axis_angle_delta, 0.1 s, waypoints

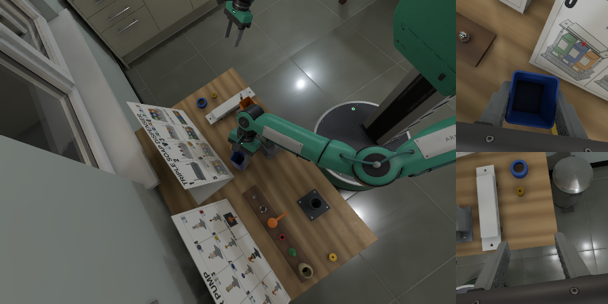R 560 -476 225, 49 9 -87, 17 -99 -1, 55. L 747 -52 93, 45 24 -86, 48 -88 0, 49. Camera 760 226 958, 2 -35 -94, -90 41 -17

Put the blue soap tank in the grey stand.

right position: 0.0 0.0 0.0; rotation: -0.70 0.72 -0.05 0.5
left position: -1.0 -0.4 5.7; rotation: -0.01 -0.02 -1.00 10.6; gripper: 3.9
